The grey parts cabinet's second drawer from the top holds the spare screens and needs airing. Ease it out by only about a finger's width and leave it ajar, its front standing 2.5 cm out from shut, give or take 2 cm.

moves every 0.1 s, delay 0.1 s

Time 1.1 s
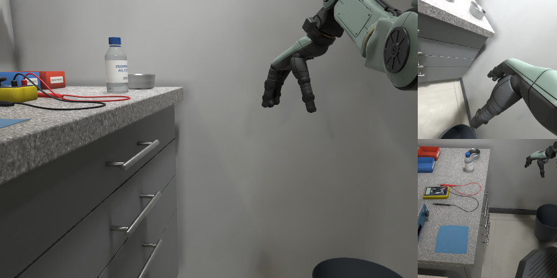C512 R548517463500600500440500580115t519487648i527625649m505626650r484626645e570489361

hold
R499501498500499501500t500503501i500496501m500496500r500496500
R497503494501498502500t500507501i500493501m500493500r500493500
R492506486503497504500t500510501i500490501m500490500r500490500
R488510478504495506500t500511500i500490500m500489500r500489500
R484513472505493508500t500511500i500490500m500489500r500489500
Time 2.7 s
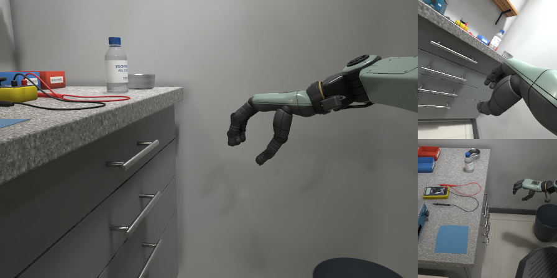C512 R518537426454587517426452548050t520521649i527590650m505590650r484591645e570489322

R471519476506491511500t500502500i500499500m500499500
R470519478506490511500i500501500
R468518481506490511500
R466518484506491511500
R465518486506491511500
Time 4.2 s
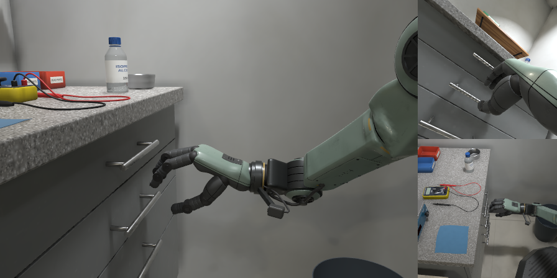C512 R479555410419557512443418508046t519524649i527589650m505589650r484590645e567491346

R494506502t500504500i500496500m500496500r500496500
R489511504500499500500t500505500i500495500m500495500r500495500
R486514505t500505500i500495500m500495500r500495500
R484514505t500504500i500494500m500495500r500495500
R484513504500500500500t500504500i500495500m500495500r500495500
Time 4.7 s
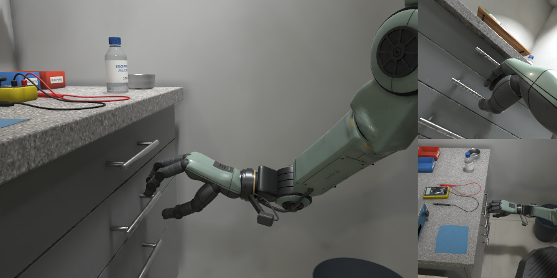C512 R474560412419557511443418508036t520528649i527584650m505584650r484585645e564490354

R486512503t500504500i500494500m500495500r500495500
R489509502t500505500i500494500m500495500r500495500
R491506501t500505500i500494500m500495500r500495500
R494504501t500505500i500494500m500495500r500495500
R497502501t500505500i500494500m500495500r500495500
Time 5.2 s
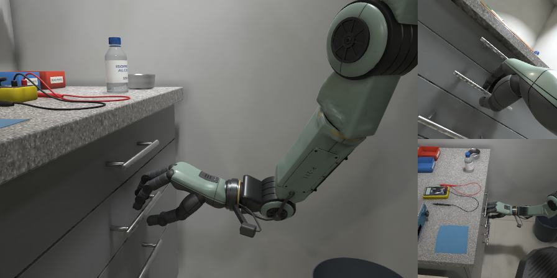C512 R467565413419557511443418508021t520535649i527575650m505576650r484577645e554485368

R498501500t500505500i500494500m500495500r500495500
R499501500t500505500i500494500m500495500r500495500
Rt500505500i500494500m500495500r500495500
Rt499505500i500499500m500495500r500495500
Rt499505500i500500499m500495500r500495500
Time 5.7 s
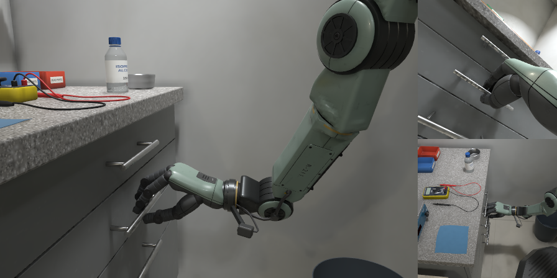C512 R466566414419557511443418508007t520542649i527568651m505569650r484570646e552484372

Rt500503500m500499500r500500499
Rt502514495i500487496m500496497r500496498
R501501499t504528487i499479492m500492495r501494498
R502500499t505538480i498473488m501487493r501493497
R505500499m501488494
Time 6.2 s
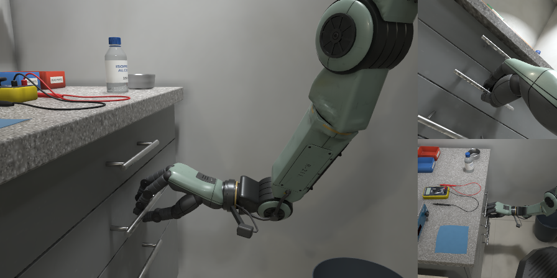C512 R466566413419557511443418508001t520546648i527566650m505567649r484569646e552484372

R508500499i498475489r501493497
R511500498t505536482r500494498
R513499497r500495498
R515499497t505536481
R516500497
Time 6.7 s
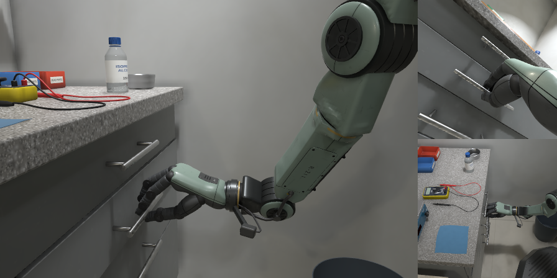C512 R468566413419558511443418507000t520547648i528566651m505567650r484569646e554485370

R515500497
R511499498
hold
R502499500
hold
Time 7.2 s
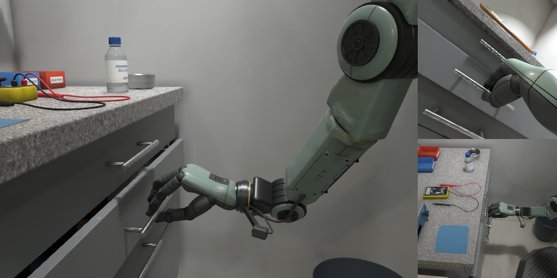C512 R473566413419557511443418508000t520547647i528565650m505565649r484568645e557486367

hold
Rt502519493i499488495m500495498r500497499
R502498500t500499500i500499500m500499500r500499500
Ri500501500m500501500r500501500
hold
Rt500501499i500500499m500501499r500501500
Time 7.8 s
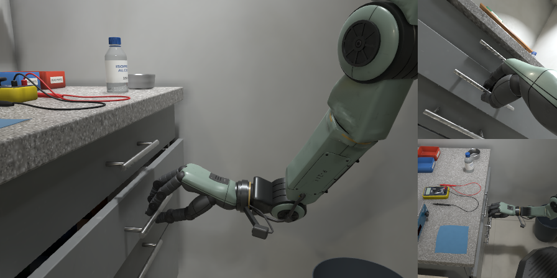C512 R473566413419557511443418508003t519544648i528567651m505566650r483569646e558487366

Rt500500499i500500499m500501499r500502500
Rt500496499i500505499m500505499r500505500
R502498499t500491500i500511499m500510500r500509500
R504497499t500486501i499515499m500514500r500511500
R506496499t500487501i500513500m500512501r500511500
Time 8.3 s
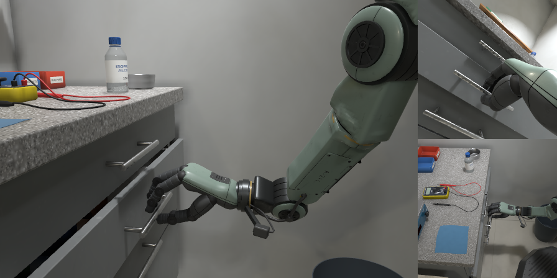C512 R473565412419557511443418508016t519539647i528574649m505575649r483576645e558487365

R510492500t500489501i500510501m500510501r500511500
R517488498t500490501i500508501m500509501r500511500
R524483497i500507500m500507500
R528480496i500504500r500503500
R531478495
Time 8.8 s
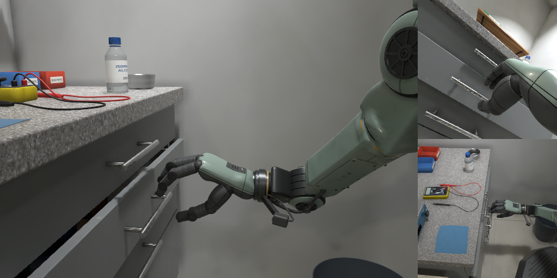C512 R483559411419558511443418508048t519522649i527590650m505590650r483592646e566490352

R534476495
R531478496
R524482497
R514489498
R505496500
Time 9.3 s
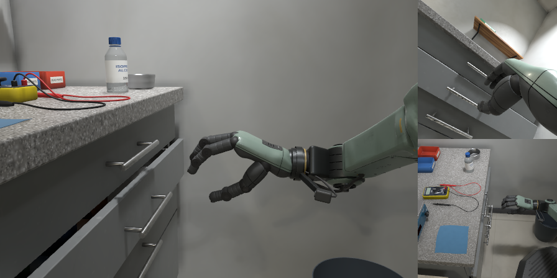C512 R498547409419558511443418508050t519522649i527591650m505591650r483592646e571491336

hold
hold
R500500500
hold
hold
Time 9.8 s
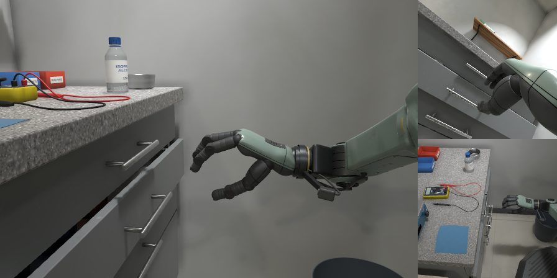C512 R499547409419557511443418508050t519522649i527591650m505591650r483592646e571491335

hold
hold
hold
hold
hold
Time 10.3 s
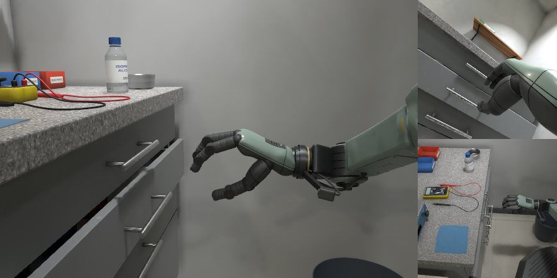C512 R499547409419557511443418508050t519522649i527591650m505591650r483592646e571491335

done
